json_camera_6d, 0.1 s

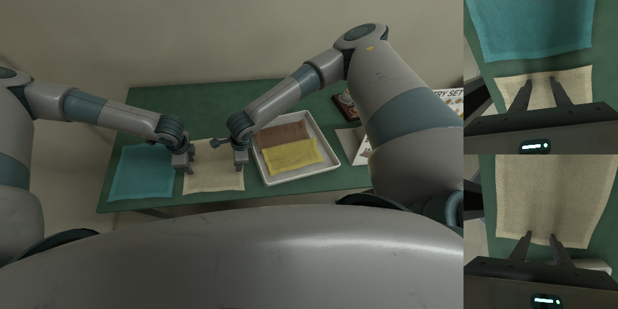R 27 36 692, 0 45 89, -7 -89 45, 49. L -175 49 686, 0 45 89, -7 -89 45, 48. Base. Head -7 63. Camera 650, 0 -45 -89
{"right": {"position": [0.027, 0.036, 0.692], "rotation": [-0.998, 0.058, -0.030, -0.066, -0.891, 0.449], "gripper": 0.049}, "left": {"position": [-0.175, 0.049, 0.686], "rotation": [-0.997, 0.064, -0.033, -0.072, -0.890, 0.450], "gripper": 0.048}, "base": [0.000, 0.000, 0.000], "head": [-0.121, 1.100]}

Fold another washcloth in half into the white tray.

{"right": {"position": [0.028, 0.037, 0.693], "rotation": [-0.998, 0.058, -0.030, -0.065, -0.890, 0.450], "gripper": 0.049}, "left": {"position": [-0.175, 0.050, 0.688], "rotation": [-0.997, 0.064, -0.032, -0.072, -0.890, 0.451], "gripper": 0.048}, "base": [0.000, 0.000, 0.000], "head": [-0.120, 1.100]}
